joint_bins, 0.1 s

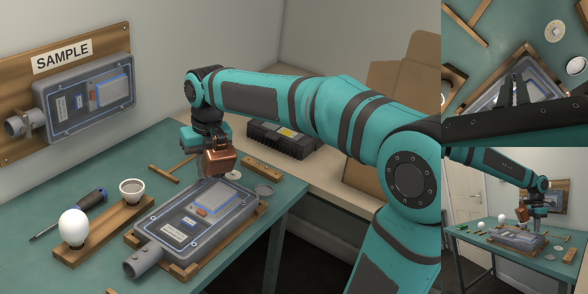R joints -3 -10 119 0 71 -168, 535 22 74, 0 0 -100, -16 -99 0, 8. Camera -264 468 751, 71 -43 -55, -49 -87 5

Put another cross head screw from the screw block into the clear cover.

128 128 128 128 128 128 0
